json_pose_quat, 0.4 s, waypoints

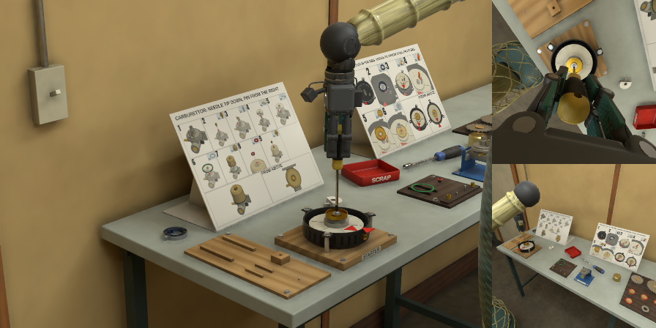R 618 -152 235, 0 0 -100, 66 -75 0, 30. Camera -315 1297 809, 60 -73 -34, -77 -63 -1
{"arm": {"position": [0.618, -0.152, 0.235], "rotation": [0.001, 0.936, 0.353, 0.002], "gripper": 0.030}}

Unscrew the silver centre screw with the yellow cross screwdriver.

{"arm": {"position": [0.621, -0.153, 0.239], "rotation": [0.001, 1.000, -0.024, 0.001], "gripper": 0.000}}
